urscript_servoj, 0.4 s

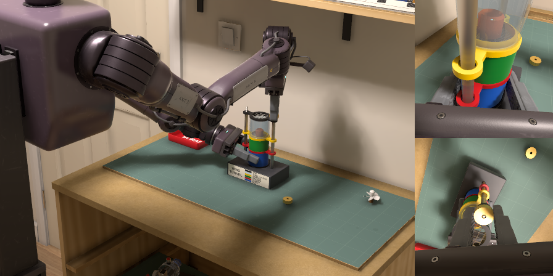R joints 53 -8 7 54 -33 -110 -88, 661 -148 215, -1 0 -100, -85 -53 1, 24. L joints 60 5 -111 33 17 33 -101, 657 -100 79, 34 -89 -31, -93 -36 0, 54. Torso joints 866. Base. Camera -756 -1175 910, 68 61 -40, 67 -74 0
servoj([0.9201, -0.1398, 0.1251, 0.9426, -0.5798, -1.9124, -1.5370]) # right
rq_move(200) # right
servoj([1.0430, 0.0878, -1.9439, 0.5837, 0.2980, 0.5757, -1.7580]) # left
rq_move(129) # left
set_torso([0.866])
set_base([0.000, 0.000, 0.0000])

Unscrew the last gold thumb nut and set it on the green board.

servoj([0.9908, -0.1441, 0.2348, 0.8260, -0.9018, -1.9212, -2.1703]) # right
rq_move(221) # right
servoj([1.0441, 0.0875, -1.9440, 0.5834, 0.2973, 0.5773, -1.7575]) # left
rq_move(152) # left
set_torso([0.865])
set_base([0.000, 0.000, 0.0001])
